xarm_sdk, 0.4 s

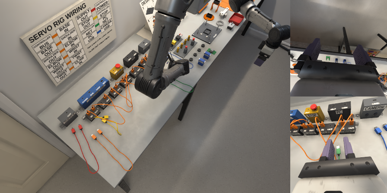R -66 -166 875, -88 -12 -46, -14 99 0, 29. L 403 198 944, 0 0 -100, 0 -100 0, 94. Base. Camera 340 -798 1760, -32 40 -86, 79 62 0
right.set_servo_cartesian([-65.6, -166.4, 874.8, 179.8, -62.5, -171.8])
right.set_gripper_position(258)
left.set_servo_cartesian([402.8, 198.4, 944.1, -179.9, 0.0, 0.0])
left.set_gripper_position(850)
base.move(0.0, 0.0, 0.0)

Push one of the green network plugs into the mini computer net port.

right.set_servo_cartesian([-64.4, -165.5, 831.1, 180.0, -66.0, -172.1])
right.set_gripper_position(224)
left.set_servo_cartesian([402.8, 197.5, 943.7, -180.0, 0.0, 0.0])
base.move(0.0, -0.2, 0.0)
